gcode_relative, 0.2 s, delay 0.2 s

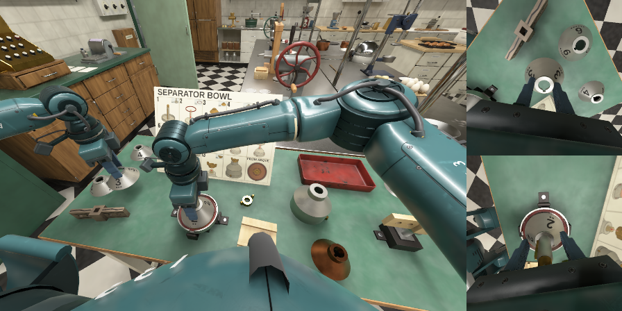R 313 147 963, 0 0 -100, 98 19 0, 62. L 373 405 989, 1 -1 -100, 80 60 0, 37. Base. Camera 111 13 1352, 71 11 -69, 15 -99 0

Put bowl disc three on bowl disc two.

T1 G91 G1 X6.4 Y-14.5 Z25.2 A0.0 B0.0 C0.0 S81.1
T2 G91 G1 X-4.1 Y-16.7 Z31.5 A0.1 B-0.1 C-15.5 S0.4
